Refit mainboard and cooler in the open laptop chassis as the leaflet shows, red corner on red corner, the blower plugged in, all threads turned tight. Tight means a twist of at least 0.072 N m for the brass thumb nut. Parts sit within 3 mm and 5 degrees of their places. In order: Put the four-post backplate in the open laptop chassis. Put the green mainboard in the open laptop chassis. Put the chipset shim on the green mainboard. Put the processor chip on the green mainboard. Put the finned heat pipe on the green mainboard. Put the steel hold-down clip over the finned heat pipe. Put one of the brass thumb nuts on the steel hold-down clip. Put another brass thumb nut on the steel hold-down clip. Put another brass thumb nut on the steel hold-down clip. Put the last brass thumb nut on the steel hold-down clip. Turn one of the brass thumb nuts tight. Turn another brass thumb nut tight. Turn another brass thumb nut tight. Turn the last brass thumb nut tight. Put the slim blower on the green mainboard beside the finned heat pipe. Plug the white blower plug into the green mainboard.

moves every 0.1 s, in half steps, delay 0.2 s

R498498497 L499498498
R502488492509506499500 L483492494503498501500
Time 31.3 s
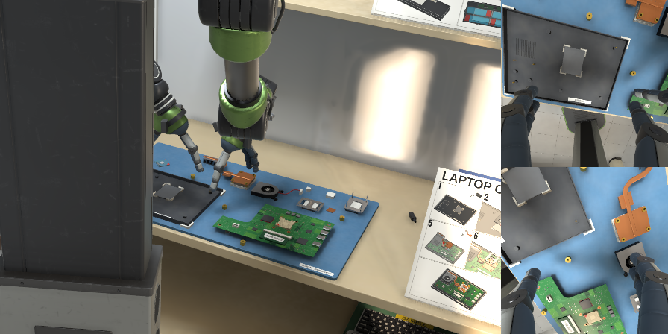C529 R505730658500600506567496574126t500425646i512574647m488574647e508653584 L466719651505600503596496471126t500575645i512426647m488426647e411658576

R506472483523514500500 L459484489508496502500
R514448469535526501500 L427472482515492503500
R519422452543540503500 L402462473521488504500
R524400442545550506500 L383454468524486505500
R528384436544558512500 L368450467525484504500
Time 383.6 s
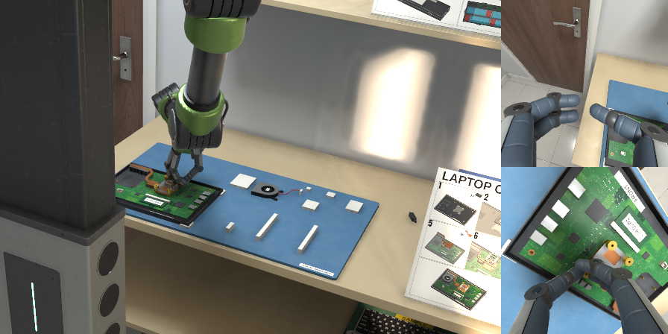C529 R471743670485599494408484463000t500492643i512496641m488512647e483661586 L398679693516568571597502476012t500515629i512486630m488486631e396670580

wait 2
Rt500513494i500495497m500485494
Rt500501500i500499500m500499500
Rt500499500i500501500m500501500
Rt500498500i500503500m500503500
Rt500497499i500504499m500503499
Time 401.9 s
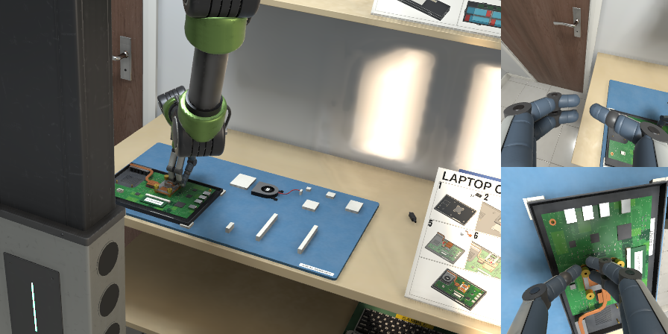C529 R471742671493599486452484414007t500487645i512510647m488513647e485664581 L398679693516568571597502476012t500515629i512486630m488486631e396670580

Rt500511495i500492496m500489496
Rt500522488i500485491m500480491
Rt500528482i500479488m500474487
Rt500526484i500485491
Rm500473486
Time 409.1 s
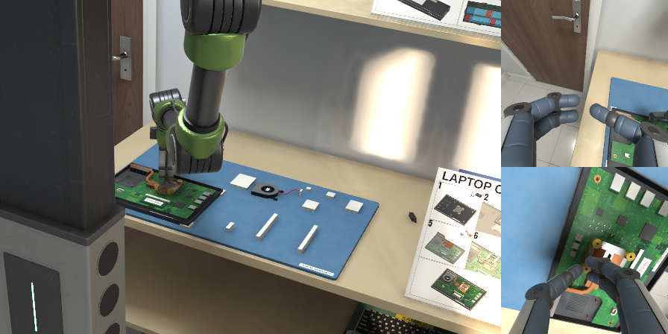C529 R460741675500600495502495400004t500488646i512509647m488509647e484672578 L398687693516568571597502476012t500515629i512486630m488486631e396678580

R505498497502634499500t500508497i500497498
R503498496502642499500t500508497m500496498
R502498495502646499500t500508497m500495498
R502496495502646499500t500508497i500496498
R502496495500646500500
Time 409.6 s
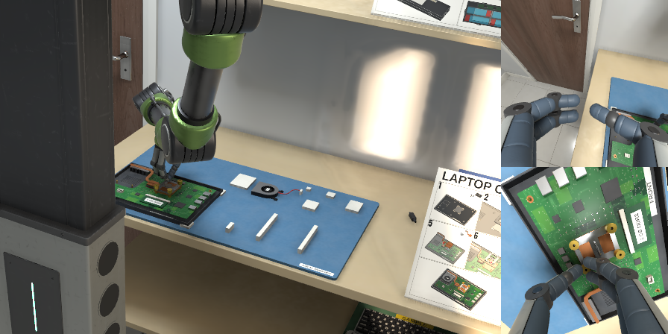C529 R461741675495600496425494435002t500489646i512507646m488509647e480669584 L398687693516569571597502476012t500515629i512486630m488486631e396678580

R501496493499644498500m500494498
R501496493499644498500
R499496494500644500500
R499496494498644501500
R497496495498644501500
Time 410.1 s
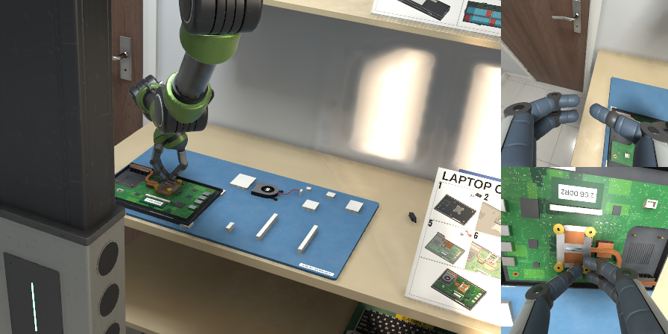C529 R461741674495600503406494533001t500490646i512507646m488509647e475659599 L398687693516568571597502476012t500515629i512486630m488486631e396678580

R498496496498646501500
R498496496499646503500
R498496496499646503500
R496496497501644502500
R497496499501644502500
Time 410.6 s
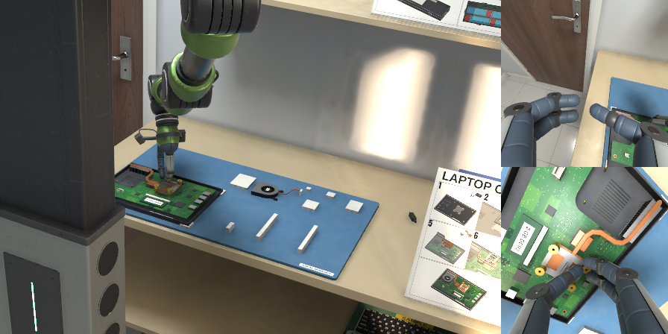C529 R461741674500600506482494598001t500490646i512507646m488509647e477650611 L397687693516568571597502476012t500515629i512486630m488486631e396678580

R497496499501646502500
R497498499502646504500i500498499m500493497
R498498501502646504500
R498498501502646504500
R501496502502646504500
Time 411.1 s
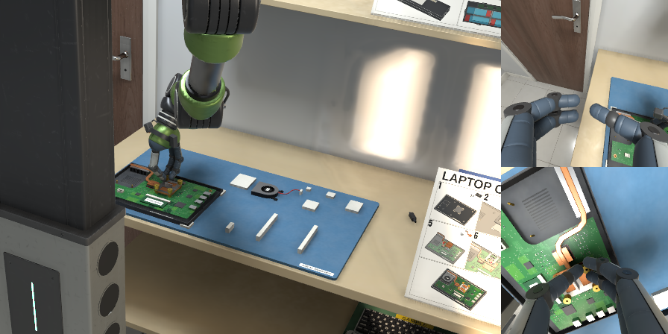C529 R460741674506600504577493564001t500490646i512507646m488509647e484658603 L397687693516568571597502476012t500515629i512486630m488486631e396678580

R501498502504646503500
R503498501503646501500
R503498501503646501500
R504498500503642501500
R504498500504636500500
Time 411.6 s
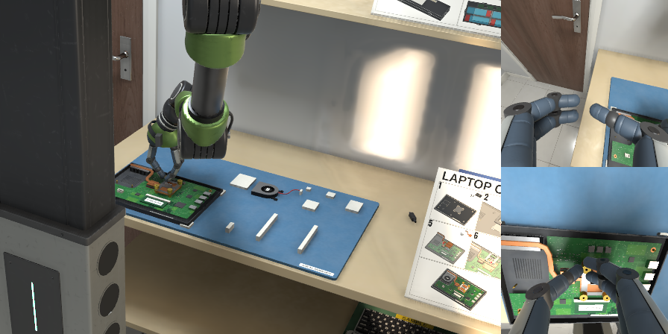C529 R460741675506600497593493465001t500490646i512507646m488508647e487668588 L397687693516568571597502476012t500515629i512486630m488486631e396678580

R503496501505606502500
R500496500507564501500
R500496500504528500500
hold
hold
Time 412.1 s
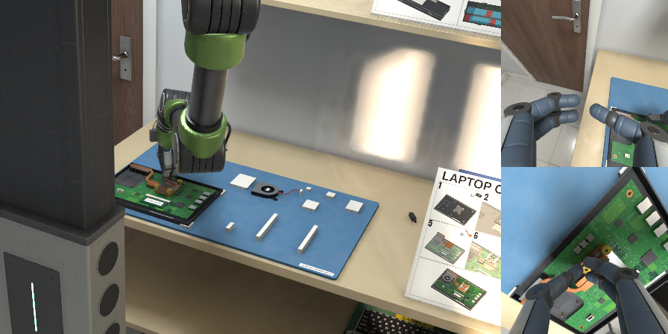C529 R460741675502600495542495409001t500490646i512507646m488508646e486672579 L398687693516568571597502476012t500515629i512486630m488486631e396678580

Ri500498500m500495498
R501496497t500505498i500499500m500496498
Rt500501500i500499500m500499500
R502498495500490500500t500499500i500500499m500501500
R502496495500454500500t500497500i500502499m500502500
R501496493500416500500t500496499i500504499m500503499
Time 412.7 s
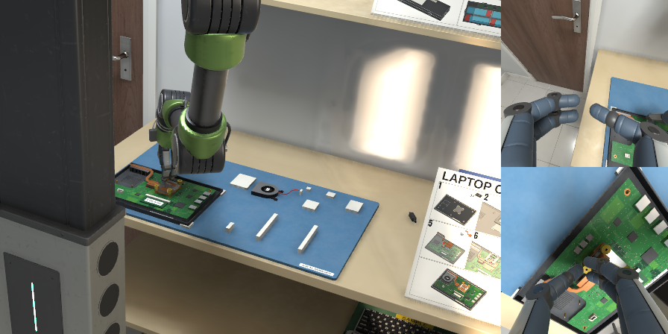C529 R460741675502600495541495409002t500489646i512508647m488509647e486672578 L398687693516568571597502476012t500515629i512486630m488486631e396678580

R500494496500382500500i500504500m500503500
R498494496500366500500
R499494498501356502500t500499500
R499496498501354502500t500500501i500501500m500501500
R499496498499354503500t500500501i500502501
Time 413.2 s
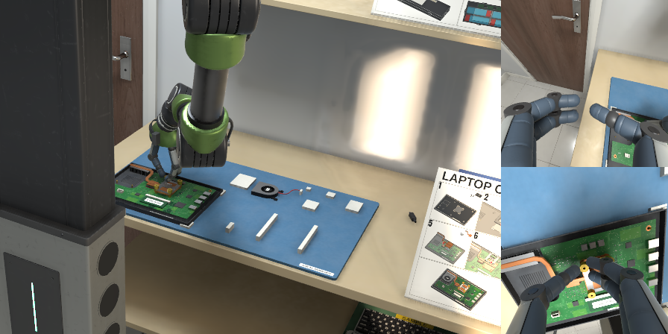C529 R460741674506600497589493455010t500485645i512511646m488512647e487670583 L398687693516568571597502476012t500515629i512486630m488486631e396678580

R500496496499354503500t500501500
R500496496498354501500
R501496493498354501500
R502496495498354501500
R502496495498354501500
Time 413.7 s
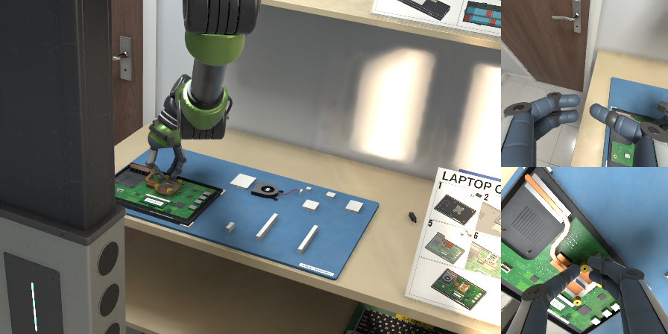C529 R460741674505600504582494557011t500485646i512513647m488513647e486662598 L398687693516568571597502476012t500515629i512486630m488486631e396678580

R502496495498354501500
R502498495499354498500
R503498496499354498500
R503498496499354498500
R504496498499354498500
